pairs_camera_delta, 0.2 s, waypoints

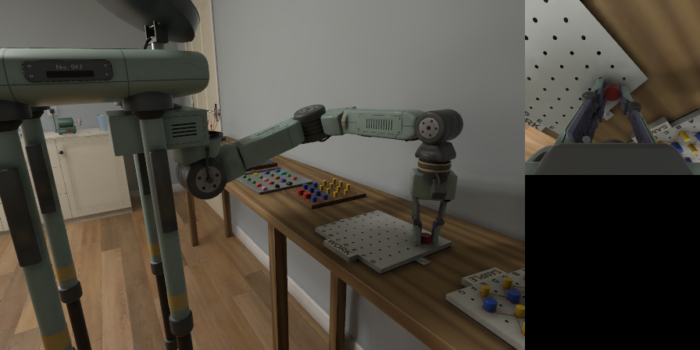R 376 134 724, 4 96 28, 95 5 -32, 23. Base. Camera 383, -4 -96 -28

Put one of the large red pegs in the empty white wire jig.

position x=+0 y=+3 z=+1 grip=-23 | base forward=+0 left=+0 turn_left=+0.0
